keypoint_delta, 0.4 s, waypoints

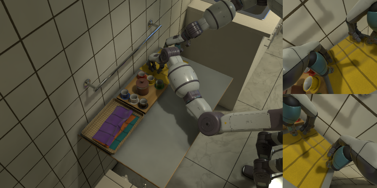R 173 1242 1339, -1 100 1, -91 -2 41, 17, tips 21 39 153, 30 77 154, 6 77 154. L 65 1243 1199, -1 100 1, 72 1 -70, 17, tips 21 -39 153, 30 -77 155, 6 -77 154. Base. Camera 1278, -2 78 63, 100 2 0

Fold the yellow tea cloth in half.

R501509500509501496490501505t500493500i500507500m500507500 L500509500507499491493500505t500506500i500494500m500494500 B500500500
